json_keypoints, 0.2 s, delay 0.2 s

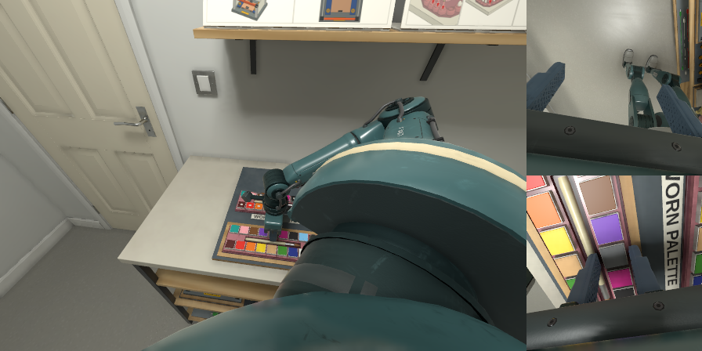R 277 -367 39, -1 0 -100, 51 -86 0, 35. L 347 350 357, 0 0 -100, 0 -100 0, 110. Base. Head -52 41. Camera 82 -66 590, 47 -59 -66, -78 -62 0
{"right": {"points": [277.8, -366.6, 159.0, 263.2, -343.2, 39.1, 291.1, -390.7, 39.0]}, "left": {"points": [346.9, 349.9, 476.6, 347.3, 284.9, 356.6, 347.1, 414.9, 356.6]}, "base": [0.0, 0.0, 0.000], "head": [-0.902, 0.721]}

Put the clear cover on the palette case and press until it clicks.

{"right": {"points": [272.9, -373.7, 174.3, 262.1, -355.7, 54.3, 282.4, -392.4, 54.3]}, "base": [-0.1, -0.1, 0.000]}
